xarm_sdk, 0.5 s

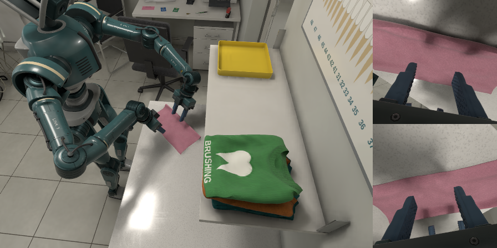R 421 -147 979, 30 30 -91, -70 71 0, 54. L 503 -65 973, -31 -28 -91, 69 -72 -1, 51. Base. Camera 597 -778 1813, -5 62 -78, 100 7 0
right.set_servo_cartesian([420.6, -146.7, 978.8, 179.8, 25.1, -135.7])
right.set_gripper_position(415)
left.set_servo_cartesian([502.8, -64.7, 972.6, -179.5, 24.6, 43.9])
left.set_gripper_position(394)
base.move(0.0, 0.0, 0.0)

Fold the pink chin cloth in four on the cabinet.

right.set_servo_cartesian([450.2, -129.9, 952.4, 179.7, 26.3, -136.7])
right.set_gripper_position(392)
left.set_servo_cartesian([516.4, -65.9, 949.0, -179.5, 23.9, 43.5])
base.move(-0.3, -0.1, 0.0)
